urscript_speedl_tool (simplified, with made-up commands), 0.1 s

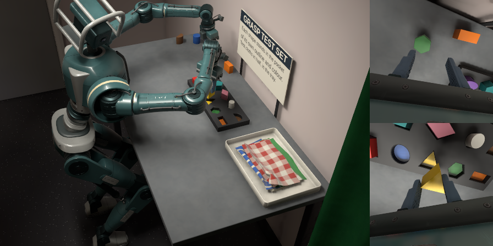R 108 1141 1550, -2 100 -1, 76 1 -65, 41. L 138 1140 1892, 16 99 7, 45 -1 -89, 62. Base. Camera 1247, 0 66 75, 100 0 0

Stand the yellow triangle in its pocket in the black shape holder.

right: speedl(in_tool([0.020, -0.012, 0.088, 0.00, 0.00, 0.00]), a=5)
right: rq_move(183)
left: speedl(in_tool([0.013, -0.049, 0.019, 0.04, 0.00, -0.05]), a=5)
left: rq_move(109)
set_base([0.000, 0.000, 0.00])
